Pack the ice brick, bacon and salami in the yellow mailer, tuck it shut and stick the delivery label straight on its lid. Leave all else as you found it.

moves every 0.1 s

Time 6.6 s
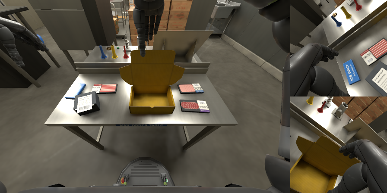C550 R493534337500600500499500600096t515488623i521606624m504606625r487607622l472604602e569508302 L391544337500600500501500400096t515512623i521394624m504394625r487393622l472396602e365549264 E500547

R514503498 L497509505500496500500t500497501i500503501m500503500r500503500l500502501
R528507497 L493520512500492500500i500501500m500501500r500505500l500503502
R543511496 L491528516500487500500t500492502i500504501m500502500
R551513495 L491529517500483501500t500499500
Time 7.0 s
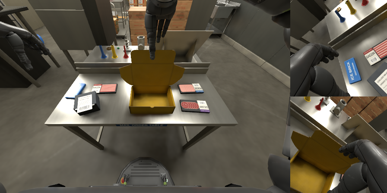C550 R503536336500600500499500600096t515488623i521606624m504606625r487607622l472604602e579511300 L389551342500600499512499401096t515508624i521397625m504395625r488398622l472398604e365552263 E500547

R556514494 L491529517500481501500t500494501i500505501m500503500
R556514493 L492527516501481500500t500502499i500501500
R556515493 L491526515501481500500t500501500
R556515494 L491524514500481500500i500498500
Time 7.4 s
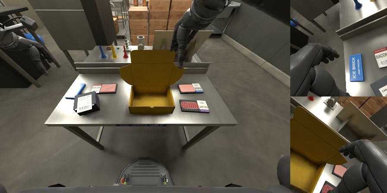C550 R525543334500600500499500600096t515488623i521606624m504606625r487607622l472604602e600520293 L384563349500600500538500408093t515507624i521400625m504398625r488398622l472399604e365555264 E500547

R556514494 L492523513500481501500
R557515494 L492523513500480501500
R557515494e539524461 L492522513500480501500
R556515494e535524459 L493521513500481500500
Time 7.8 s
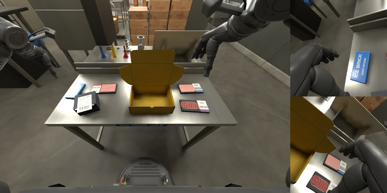C550 R548550333500600500499500600096t515488623i521606624m504606625r487607622l472604602e617530279 L380573355500600499563499422094t515507624i521399626m504398625r488398622l472399604e367558269 E500547

R555514494e531524457 L493522513501481500500
R555515494 L492522513501481501500
R555515494 L492523513500481501500e510507515
R552513494 L491522514500481500500e512504518
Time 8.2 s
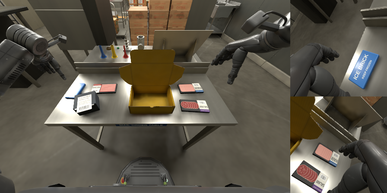C551 R571556331500600500499500600096t515488623i521606624m504606625r487607622l472604602e629540262 L376583360500600500582500442094t515507624i521399626m504398625r488398622l472399604e371561276 E500547

R541511495 L491523515500481500500
R530508496 L491525515500481500500
R516503499 L490526516500481500500
R505500500 L489526517500481501500
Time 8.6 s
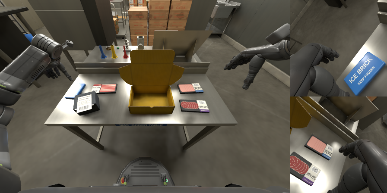C550 R584560330500600500499500600096t515488623i521606624m504606625r487607622l472604602e632545252 L372593367501600499594499467094t515507624i521399626m504398625r488398622l472399604e377564284 E500547

L488530519500481501500
L488533518501482500500
L492532512501487500500
L495527506501493501500
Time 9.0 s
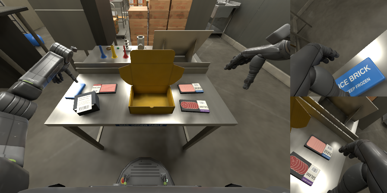C551 R584560330500600500499500600096t515488623i521606624m504606625r487607622l472604602e632545251 L368607374501600500600499490094t515507624i521399626m504398625r488398622l472399604e386568292 E500547

L498516502500497501500
hold
L500499499
hold
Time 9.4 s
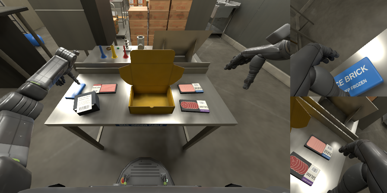C550 R584560330500600500499500600096t515488623i521606624m504606625r487607622l472604602e632545252 L367611375500600500600500493094t515507624i521399626m504398625r488398622l472399604e388570294 E500547

hold
hold
hold
R499498498 L500498498
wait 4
R499499499500500501500
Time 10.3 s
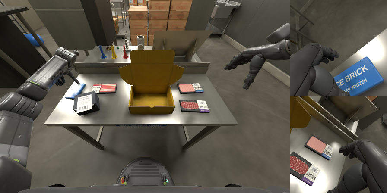C550 R584559330500600500499500600096t515488623i521606624m504606625r487607622l472604602e632545252 L367611374500600500600500493094t515507624i521399626m504398625r488398622l472399604e388570293 E500547

R496500499500500504500
R492501499500501507500
R487501500500502511500
R482501500500504515500
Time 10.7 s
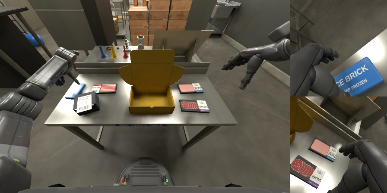C550 R581560330491600500500500600096t515488623i521606624m504606625r487607622l472604602e632546251 L367611374500600500600500493094t515507624i521399626m504398625r488398622l472399604e388570293 E500547

R478500500499505519500
R475499499498506523500
R472496499497507528500
R470493499496508532500
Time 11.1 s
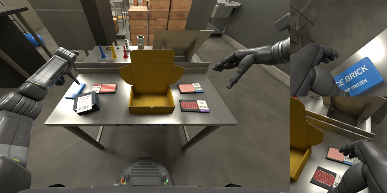C551 R569560330460591499508505600096t515488623i521606624m504606625r487607622l472604602e632547249 L367611374500600500600500493094t515507624i521399626m504398625r488398622l472399604e388570293 E500547

R469488500494510535500
R470484500491512539500
R472479501489514542500
R476473502486515546500
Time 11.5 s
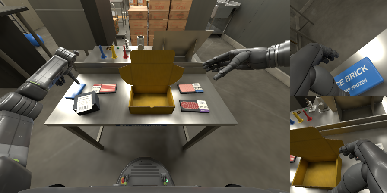C551 R555552330418557500517524596096t515488623i521606624m504606625r487607622l472604602e633549246 L367611374500600500600500493094t515507624i521399626m504398625r488398622l472399604e388570293 E500547

R483469504482516549500
R492466508479517552500
R503464512477518554500
R514465516474519557500
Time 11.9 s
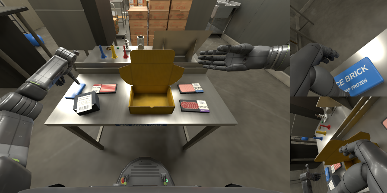C550 R550536334402490516507561579096t515488623i521606624m504606625r487607622l472604602e634550242 L367611374500600500600500493094t515507624i521399626m504398625r488398622l472399604e388570293 E500547

R525469519472519559500
R536475522471519561500
R541481523471517562500
R536485523471513566500
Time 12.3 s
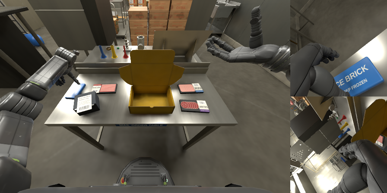C550 R565524345447436555462576552096t515488623i521606624m504606625r487607622l472604602e634551237 L367611374500600500600500493094t515507624i521399626m504398625r488398622l472399604e388570294 E500547

R523487522471508568500
R510493522471503569500
R502503522470500569500
R496515520468500569500
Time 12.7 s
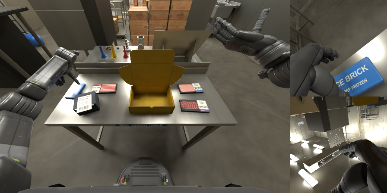C550 R574522356514449585409527531096t515488623i521606624m504606625r487607622l472604602e633551245 L367611374500600500600500493094t515507624i521399626m504398625r488398622l472399604e388570294 E500547

R493526516467501566500
R494534511467504561500
R501537506468508554500e495505519
R510536501469512547500e497505512
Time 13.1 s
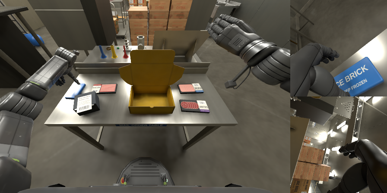C551 R574538362536518592417462540096t515488623i521606624m504606625r487607622l472604602e632553254 L367611374500600500600500493094t515507624i521399626m504398625r488398622l472399604e388570293 E500547

R515536495470515541500e498503507
R516534489471516535500e499501503
R517531485473516530500
R519528481475516524500
